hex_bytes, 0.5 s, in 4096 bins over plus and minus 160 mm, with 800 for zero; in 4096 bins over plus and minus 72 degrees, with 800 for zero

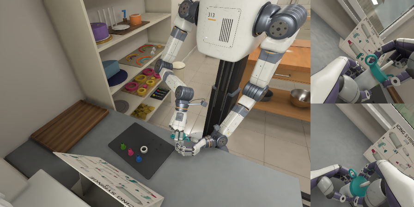R 87 651 516, -2 100 0, -34 -1 -94, 45, tips 15 14 124, 24 74 125, 5 74 126, -10 41 57, -21 40 52. L 87 707 517, -93 0 37, 37 3 93, 36, tips 15 -20 124, 21 -71 125, 4 -71 125, -12 -72 121, -27 -69 109. Camera 787, -4 64 77, 100 6 0

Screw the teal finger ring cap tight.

7F67F08077FF7F8BEFAE1800800800800800800800800800800800800800800800800800800800800800C68800800800800800800800800800800800800800800800
